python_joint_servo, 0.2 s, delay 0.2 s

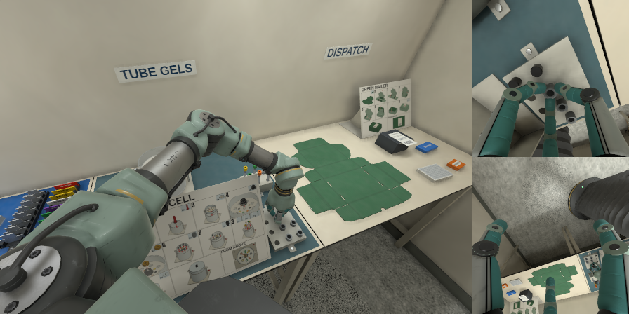R joints 6 115 19 106 -106 133 65, 309 -462 1344, 0 0 -100, 0 100 0, 142, tips 0 -82 147, 71 41 147, -71 41 147. L joints 85 23 -119 82 -109 69 3, 533 141 901, 0 0 -100, 79 -62 0, 17, tips 0 16 147, 14 -8 146, -14 -8 146. Torso joints 503. Base. Head 33 40. Camera 98 44 1547, 64 41 -65, 54 -84 0
right.servo_j([0.104, 2.014, 0.336, 1.851, -1.855, 2.317, 1.130])
right.gripper.move(0.142)
right.move_thumb(0.000, -0.082, 0.147)
right.move_index(0.071, 0.041, 0.147)
right.move_middle(-0.071, 0.041, 0.147)
left.servo_j([1.488, 0.396, -2.082, 1.427, -1.906, 1.197, 0.060])
left.gripper.move(0.017)
left.move_thumb(0.000, 0.016, 0.147)
left.move_index(0.014, -0.008, 0.146)
left.move_middle(-0.014, -0.008, 0.146)
torso.move(0.503)
base.move(0.000, 0.000, 0.000)
head.move(0.572, 0.701)

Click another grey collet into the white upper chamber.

right.servo_j([0.105, 2.014, 0.336, 1.852, -1.855, 2.318, 1.130])
left.servo_j([1.630, 0.467, -2.068, 1.533, -1.865, 1.288, 0.026])
left.gripper.move(0.002)
left.move_thumb(0.000, 0.008, 0.143)
left.move_index(0.004, -0.002, 0.141)
left.move_middle(-0.004, -0.003, 0.141)
